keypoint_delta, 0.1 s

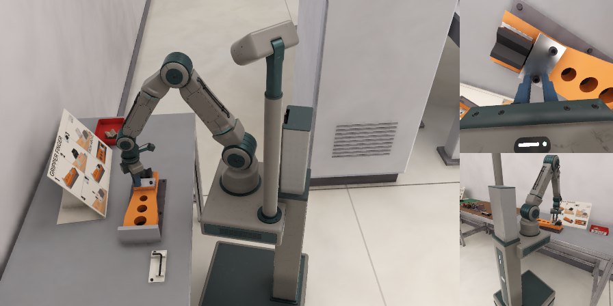R -420 1258 1276, 0 100 0, 57 0 -82, 19. Base. Camera 1356, -2 66 75, 100 4 0

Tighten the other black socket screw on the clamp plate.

R501499500496500503502500496 B500500500
